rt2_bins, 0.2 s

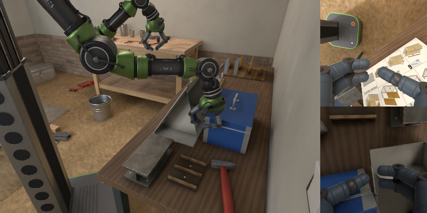R 615 -321 96, -21 18 -96, -71 65 28, 12, tips 0 -15 129, 12 14 131, -12 14 130. L 525 64 312, -9 0 -100, 99 6 -9, 12, tips 0 15 129, 12 -14 131, -12 -14 131. Base. Camera 302 -892 551, 22 84 -50, 97 -26 -2

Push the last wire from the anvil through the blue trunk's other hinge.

0 113 111 127 128 128 128 231 128 128 128 128 128 128 128 128 128 128 128 128 128 128 128 229 128 128 128 128 128 128 128 128 128 128 128 128
